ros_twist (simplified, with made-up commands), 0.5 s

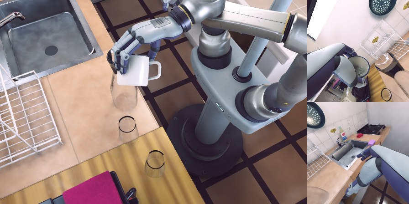R 312 -245 232, 67 27 -69, 31 -95 -7, 106, tips 16 -12 136, 28 115 137, 5 116 138, -18 116 134. L 520 28 317, 55 19 -82, -84 12 -53, 68, tips 17 -8 137, 26 -90 138, 6 -94 138, -15 -91 134. Camera 681 416 893, -24 -41 -88, -88 47 2

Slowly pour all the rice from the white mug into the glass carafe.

right_twist: {linear: {x: 0.000, y: 0.000, z: 0.000}, angular: {x: 0.00, y: 0.00, z: 0.00}}
right_gripper: {position: 0.106}
right_thumb: {thumb_x: 0.000, thumb_y: 0.000, thumb_z: 0.000}
right_index: {index_x: 0.000, index_y: 0.000, index_z: 0.000}
right_middle: {middle_x: 0.000, middle_y: 0.000, middle_z: 0.000}
right_ring: {ring_x: 0.000, ring_y: 0.000, ring_z: 0.000}
left_twist: {linear: {x: 0.032, y: -0.065, z: 0.001}, angular: {x: 0.60, y: -0.33, z: 0.04}}
left_gripper: {position: 0.053}
left_thumb: {thumb_x: 0.000, thumb_y: 0.000, thumb_z: 0.000}
left_index: {index_x: 0.000, index_y: 0.000, index_z: 0.000}
left_middle: {middle_x: 0.000, middle_y: 0.000, middle_z: 0.000}
left_ring: {ring_x: 0.000, ring_y: 0.000, ring_z: 0.000}
